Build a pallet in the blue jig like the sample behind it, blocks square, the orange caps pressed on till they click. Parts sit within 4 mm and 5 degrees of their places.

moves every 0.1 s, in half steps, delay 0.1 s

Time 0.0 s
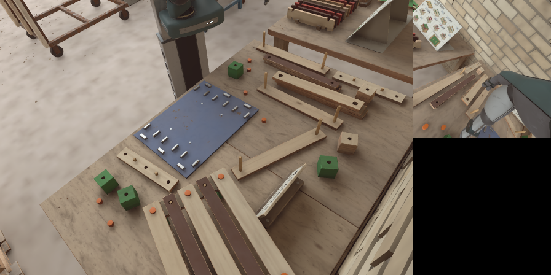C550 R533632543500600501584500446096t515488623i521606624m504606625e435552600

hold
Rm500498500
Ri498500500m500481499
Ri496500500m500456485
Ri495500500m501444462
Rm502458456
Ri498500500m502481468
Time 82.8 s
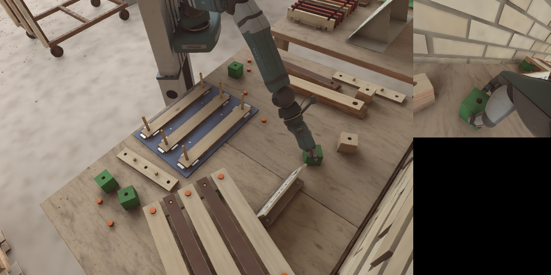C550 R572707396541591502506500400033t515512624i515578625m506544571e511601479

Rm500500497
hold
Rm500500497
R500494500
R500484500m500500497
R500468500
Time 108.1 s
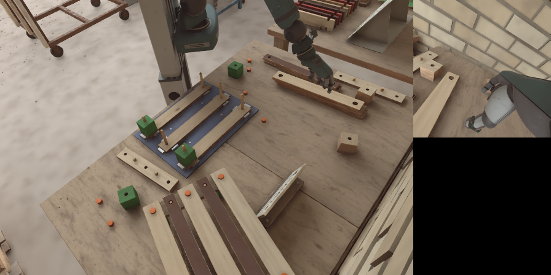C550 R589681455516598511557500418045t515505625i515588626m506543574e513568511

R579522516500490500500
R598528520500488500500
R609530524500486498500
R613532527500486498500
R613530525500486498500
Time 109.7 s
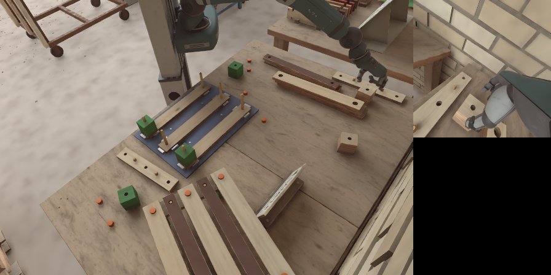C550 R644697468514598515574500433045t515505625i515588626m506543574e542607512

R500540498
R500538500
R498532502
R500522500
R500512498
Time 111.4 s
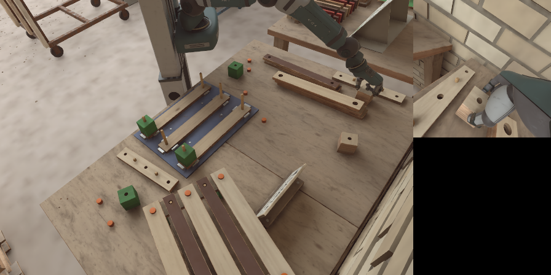C550 R644707468514598515574500433033t515513625i515578625m506544571e544614511

R500500500m500500497
Rm500500497
hold
R500498500t502522496m500500497
R498486502
R495472503
R488454510m500501498
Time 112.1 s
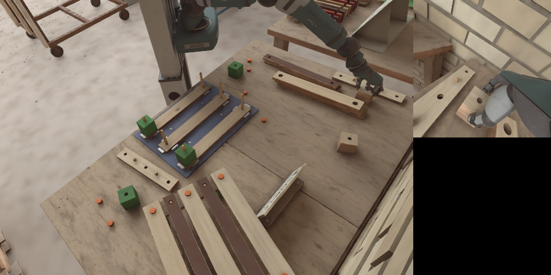C550 R644706468513598515574500433032t515514624i515579625m506544565e544613511

R475442519500498500500
R463430529
R453424537
R448422540500498502500
R448422540
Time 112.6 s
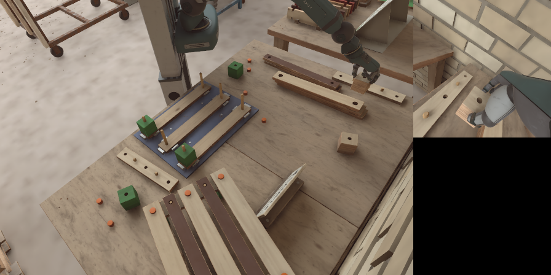C550 R637691473514598515575499434033t515514624i515579625m506545563e538594515

R450426538502498502500
R455430535
R465444527
R477462519500498500500
R490482510
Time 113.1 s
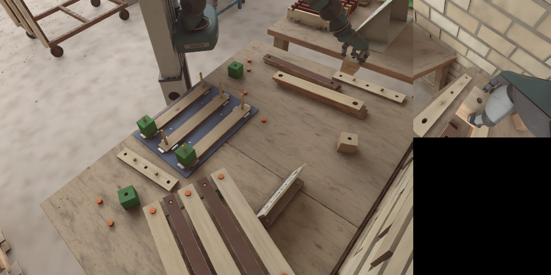C550 R624673482513598515576500435033t515514624i515579625m506545563e527574521

hold
hold
hold
B498500500
B493500500
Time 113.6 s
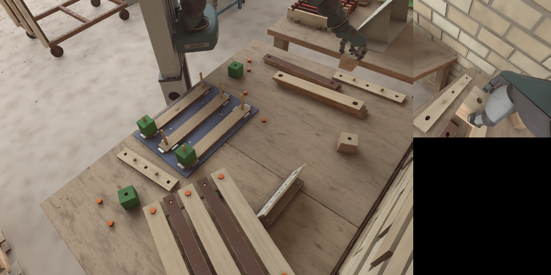C550 R623671483513598515576500435033t515514624i515579625m506545563e525572522

B485500502
B475500505
B466499509
B459499512
B452498512
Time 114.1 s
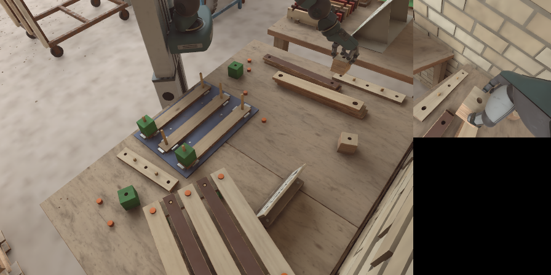C550 R612671480513598515575500434033t515514624i515579625m506545563e515572521

B445498511
B439498510
R496496501 B435497507
B431497506
B428497503
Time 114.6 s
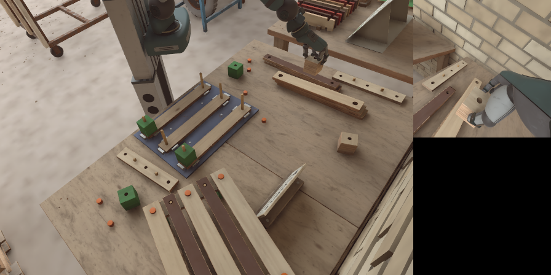C550 R584671483513598515576500435033t515514624i515579625m506545563e486572523

B427497500
B425498500
B426498498
B427498497
B430498497
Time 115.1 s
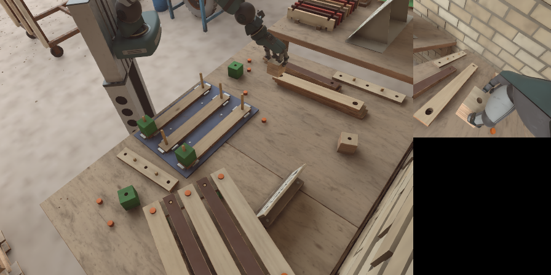C550 R547671485513598515577500436033t515514624i515579625m506545563e449572524

B433499496
B437499495
B443499496
B449499497
B456499497
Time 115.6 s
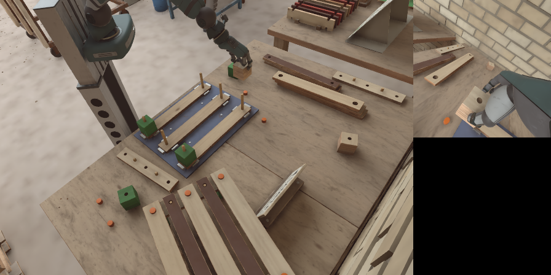C550 R513671485513598515576500435033t515514624i515579625m506545563e415572524

B464499497
B472499497
B480499496
B489499496
hold
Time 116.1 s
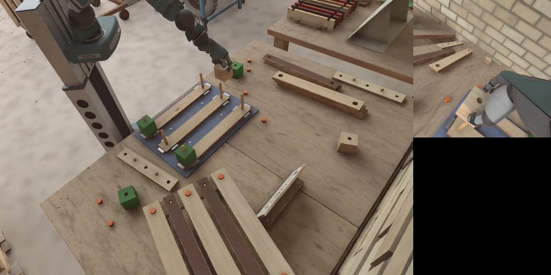C550 R495671485513598515576500435033t516514624i515579625m506545563e397572524

hold
hold
hold
hold
hold
